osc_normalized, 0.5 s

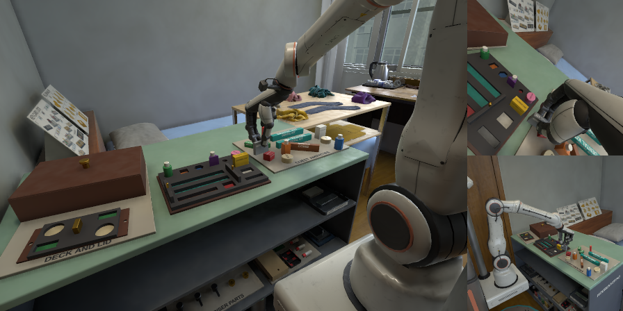R 579 -36 96, -6 1 -100, 98 16 -5, 8, tips 21 51 176, 34 81 178, 9 81 178, -15 61 79, -31 59 72. Base. Camera -72 372 419, 81 -38 -44, -44 -90 -5

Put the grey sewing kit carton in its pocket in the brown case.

[-0.434, 0.412, -0.068, 0.007, 0.061, -0.228, 1.00, 0.000, 0.000, 0.000, 0.000, 0.000, 0.000, 0.000, 0.000, 0.000, 0.000, 0.000, 0.000, 0.000, 0.000, 0.000, 0.000, 0.000, 0.000]
